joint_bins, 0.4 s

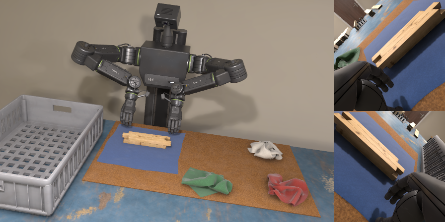R joints 106 40 -123 138 43 -75 110, 417 -109 29, 0 0 -100, 100 0 0, 32, tips 13 17 105, 17 61 105, 4 62 105, -10 62 102, -23 64 92. L joints 108 36 -125 136 45 -73 112, 421 98 30, 0 0 -100, -100 0 0, 35, tips 13 -16 104, 18 -64 105, 3 -64 105, -11 -64 102, -23 -65 92. Torso joints 621. Base. Camera 1916 172 807, -91 -6 -41, -12 99 10

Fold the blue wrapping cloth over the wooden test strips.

123 127 126 126 122 128 130 103 128 128 128 128 128 128 128 128 128 128 128 128 128 128 128 126 126 123 126 122 131 132 90 128 123 127 128 131 128 128 129 128 128 129 128 128 128 128 128 128 128 128
